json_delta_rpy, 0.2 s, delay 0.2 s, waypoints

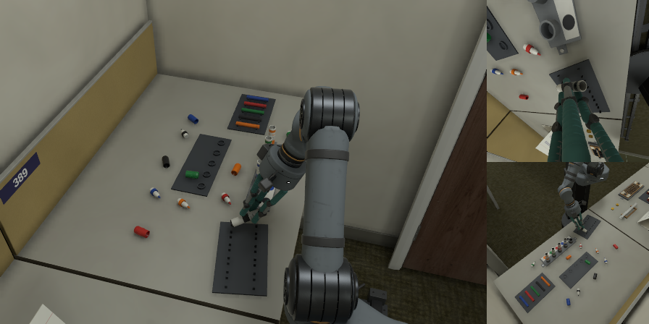R 520 -242 826, 30 28 -91, -60 -69 -41, 25. Base. Camera 71 421 1705, 44 -61 -66, -79 -61 3

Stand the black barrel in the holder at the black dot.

{"arm": {"position": {"x": 29.1, "y": -40.5, "z": 19.8}, "rotation": {"roll": -18.6, "pitch": 16.8, "yaw": 5.5}, "grip": 0.17}, "base": {"forward": 0.0, "left": 0.1, "turn_left": 0.0}}
